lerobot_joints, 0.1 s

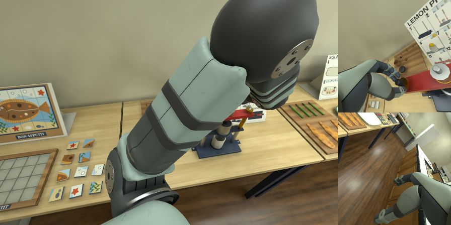R joints 167 21 31 130 52 -10 19, 444 -221 1182, 0 0 -100, 91 -42 0, 81, tips 13 -8 103, 20 86 105, 5 88 106, -9 34 55. L joints 152 -7 -6 114 41 -41 75, 412 367 1135, -3 3 -100, 25 -97 -4, 22, tips 13 -22 105, 20 -57 105, 6 -57 105, -9 -34 54. Torso joints 819. Base. Head 65 46. Camera 88 73 1553, 29 63 -72, 91 -42 0
{"right_j1.pos": 167.1, "right_j2.pos": 21.4, "right_j3.pos": 30.9, "right_j4.pos": 129.5, "right_j5.pos": 51.7, "right_j6.pos": -9.5, "right_j7.pos": 19.3, "right_grip.pos": 100, "right_thumb_x.pos": 12.9, "right_thumb_y.pos": -8.4, "right_thumb_z.pos": 103.5, "right_index_x.pos": 20.1, "right_index_y.pos": 85.8, "right_index_z.pos": 105.4, "right_middle_x.pos": 5.0, "right_middle_y.pos": 87.9, "right_middle_z.pos": 105.5, "right_ring_x.pos": -8.5, "right_ring_y.pos": 33.6, "right_ring_z.pos": 55.1, "left_j1.pos": 152.1, "left_j2.pos": -6.7, "left_j3.pos": -5.7, "left_j4.pos": 113.7, "left_j5.pos": 40.7, "left_j6.pos": -41.1, "left_j7.pos": 74.8, "left_grip.pos": 27, "left_thumb_x.pos": 12.9, "left_thumb_y.pos": -22.1, "left_thumb_z.pos": 104.7, "left_index_x.pos": 20.4, "left_index_y.pos": -56.6, "left_index_z.pos": 105.2, "left_middle_x.pos": 5.6, "left_middle_y.pos": -56.7, "left_middle_z.pos": 105.2, "left_ring_x.pos": -8.6, "left_ring_y.pos": -33.8, "left_ring_z.pos": 54.1, "t1.pos": 818.7, "forward.pos": 0.0, "left.pos": 0.0, "turn_left.pos": 0.0, "pan.pos": 65.2, "tilt.pos": 46.3}

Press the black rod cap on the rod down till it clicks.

{"right_j1.pos": 167.2, "right_j2.pos": 21.4, "right_j3.pos": 30.9, "right_j4.pos": 129.6, "right_j5.pos": 51.7, "right_j6.pos": -9.5, "right_j7.pos": 19.3, "right_grip.pos": 100, "right_thumb_x.pos": 12.8, "right_thumb_y.pos": -8.4, "right_thumb_z.pos": 103.5, "right_index_x.pos": 20.1, "right_index_y.pos": 87.5, "right_index_z.pos": 105.5, "right_middle_x.pos": 4.9, "right_middle_y.pos": 88.0, "right_middle_z.pos": 105.5, "right_ring_x.pos": -8.5, "right_ring_y.pos": 33.4, "right_ring_z.pos": 55.0, "left_j1.pos": 154.2, "left_j2.pos": -7.5, "left_j3.pos": -6.5, "left_j4.pos": 113.1, "left_j5.pos": 41.1, "left_j6.pos": -43.2, "left_j7.pos": 72.5, "left_grip.pos": 28, "left_thumb_x.pos": 13.0, "left_thumb_y.pos": -21.9, "left_thumb_z.pos": 104.7, "left_index_x.pos": 20.4, "left_index_y.pos": -57.2, "left_index_z.pos": 105.2, "left_middle_x.pos": 5.6, "left_middle_y.pos": -56.6, "left_middle_z.pos": 105.2, "left_ring_x.pos": -8.6, "left_ring_y.pos": -33.9, "left_ring_z.pos": 54.4, "t1.pos": 818.8, "forward.pos": 0.1, "left.pos": 0.0, "turn_left.pos": 0.0, "pan.pos": 65.2, "tilt.pos": 46.3}
